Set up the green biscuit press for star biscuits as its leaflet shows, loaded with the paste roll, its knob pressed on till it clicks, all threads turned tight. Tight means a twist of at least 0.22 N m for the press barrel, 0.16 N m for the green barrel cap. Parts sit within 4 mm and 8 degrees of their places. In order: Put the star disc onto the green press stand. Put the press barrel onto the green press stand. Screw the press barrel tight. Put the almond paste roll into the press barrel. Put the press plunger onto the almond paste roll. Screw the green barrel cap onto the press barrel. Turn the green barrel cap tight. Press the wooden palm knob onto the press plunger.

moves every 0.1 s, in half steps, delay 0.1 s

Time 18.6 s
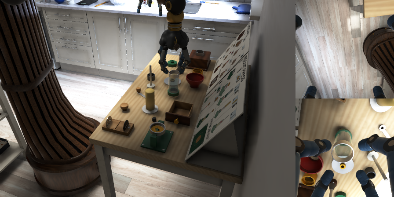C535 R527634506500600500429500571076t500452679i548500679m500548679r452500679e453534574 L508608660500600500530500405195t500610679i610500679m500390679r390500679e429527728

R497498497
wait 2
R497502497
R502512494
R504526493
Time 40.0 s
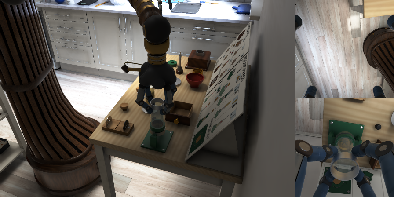C535 R506632426500600500594500533043t500469677i532500677m500532678r469500677e468544522 L508608660500600500530500405195t500610679i610500679m500390679r390500679e429527728

R496496499501562498500
R498496499500560500500
R498496499500558500500
R496496499500558500500
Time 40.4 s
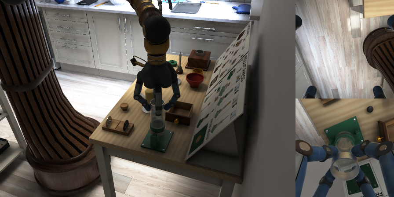C535 R506632426500600500600500493043t500469677i532499678m500532678r469501677e468544522 L508608660500600500530500405195t500610679i610500679m500390679r390500679e429527728

R496496499501560498500
R497496501501560498500i462502476m498461476r535497478
R497496501500548500500
R499496502500526500500i460507476m492461476r533492480
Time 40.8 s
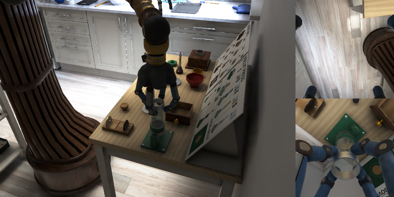C535 R506632426501600500588499452043t500469677i533494678m507532678r470506677e468545522 L508608659500600500530500405195t500610679i610500679m500390679r390500679e429527728

Ri461510476m489462476r533489480
Ri461512476m488462476r533487479
hold
R497496501500506500500i462514476m487462476r534485479
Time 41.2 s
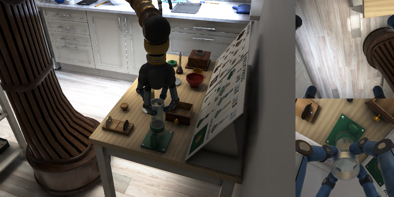C535 R506632426500600500585500447043t500469677i532493677m507531677r470507677e468545522 L508608659500600500530500405195t500610679i610500679m500390679r390500679e429527728

R497496501500514500500
R497496501500518500500t501526485i462515476m486461476r534483479
Rt501526485i462516475r534483478
Rt501526485i462517475m485461475r534482478
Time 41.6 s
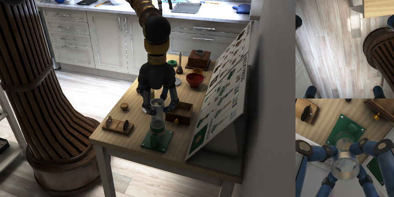C535 R506632426500600500582500442043t500469677i532494677m506531678r470506677e468545522 L508608659500600500530500405195t500610679i610500679m500390679r390500679e429527728

Rt501526485i462518475r534481478
hold
Rt501515493i476506488m492476488r523494489
R498496499500502500500t500501499i498501499m500497499r503500499
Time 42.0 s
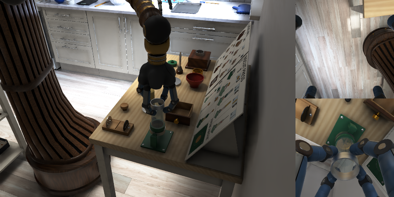C535 R506632426500600500582500443043t500469677i532494677m505532678r469505677e468545522 L508608660500600500530500405195t500610679i610500679m500390679r390500679e429527728

R498496499501500498500t500499500i501500500m500501500r499500500
Rt500499500i501501500m500501500
Rt500499500i501501500m499501500r499499500
Rt500498500i502501500m499502500r498499500
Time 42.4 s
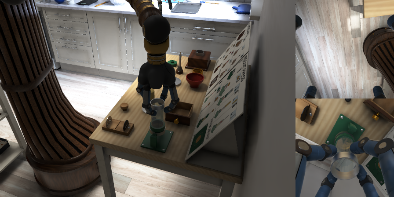C535 R506631426501600500582499443048t500466678i534493678m506534678r467506678e468545522 L508608660500600500530500405195t500610679i610500679m500390679r390500679e429527728

R496488499t500494500i507503500m497507500r493497500
R496462499t500493500i507504500m496507500r492495500
R495440509500494500500t500496501i504504501m497504501r495496501
R493432529500482500500i501503501m498502501r498497501
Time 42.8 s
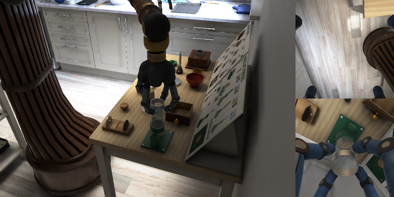C535 R506626426501600500582499443061t500459678i540497678m502540678r460503678e468540524 L508608660500600500530500405195t500610679i610500679m500390679r390500679e429527728

R488444553499474502500i500502501
R486472577499468502500m499500500
R486500590499466502500m499500500
R485516594499466502500e486512586
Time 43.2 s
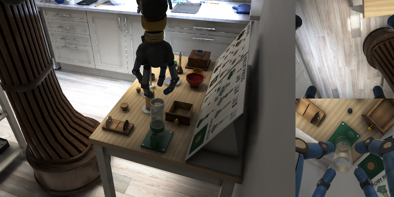C535 R504617440501600499592499462062t500459679i540499679m501541679r459501679e466535540 L508608660500600500530500405195t500610679i610500679m500390679r390500679e429527728

R484522591501466503500e483514581
R483526589502464501500e480514576
R483532587502464501500e476512576
R484540585499466502500
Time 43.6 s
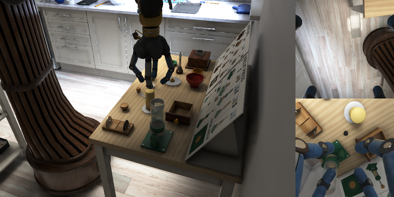C535 R501623463501600499600499491062t500459679i540499679m500541679r459501679e461537558 L508608660500600500530500405195t500610679i610500679m500390679r390500679e429528728

R487548574501468503500
R490558553502470501500
R492560533502476501500
R496550511500484500500
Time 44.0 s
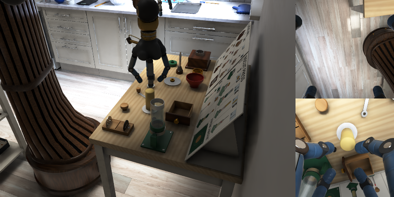C535 R499634475500600500599500512062t500459679i540499679m500541679r459501679e457542568 L508608660500600500530500405195t500610679i610500679m500390679r390500679e429528728

R497532501500492500500
R497514497
hold
hold
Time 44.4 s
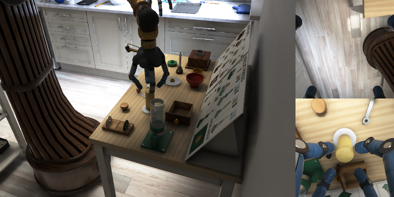C535 R499640476500600500598500517062t500459679i540499679m500541679r459501679e457545569 L508608660500600500530500405195t500610679i610500679m500390679r390500679e429528728

R498498499
R498506499
R499520497
R497530497
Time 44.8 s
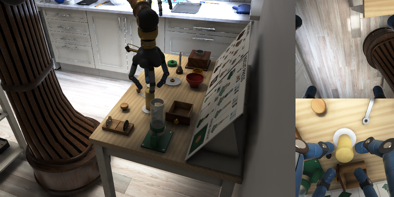C535 R499641476500600500599500517062t500459679i540499679m500541679r459501679e457546568 L508608660500600500530500405195t500610679i610500679m500390679r390500679e429528728

R497532497
R497524497
hold
hold
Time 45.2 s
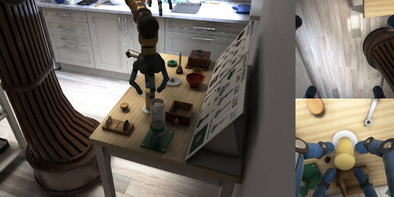C535 R499647476500600500599500517062t500459679i540499679m500541679r459501679e458549568 L508608660500600500530500405195t500610679i610500679m500390679r390500679e429528728

hold
R499500497
Rt500505500i495501500m500494500r505499500
R499502497t500511500i489501500m500489500r511499500
R498502499t500512500i488500500m500487500r512500500
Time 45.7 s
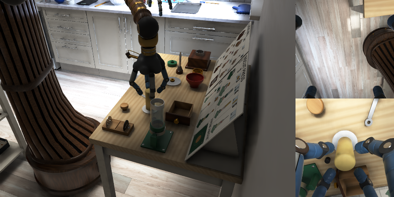C535 R499647476500600500599500517056t500462679i538500679m500538679r461500679e458549568 L508608660500600500530500405195t500610679i610500679m500390679r390500679e429528728

Rt500512500i487500500m500487500r512500500
Rt500502499i497500499m500496498r503500499
Rt500504498i494500497m500493496r506500497
Rt500504497i494500496r506500496
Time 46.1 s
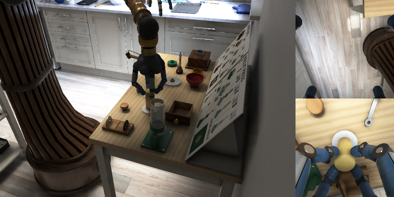C535 R499647476500600500599500517038t500471679i529500680m500529680r470500679e458549568 L508608660500600500530500405195t500610679i610500679m500390679r390500679e429528728

hold
Rr505500498
hold
R499488497500498500500
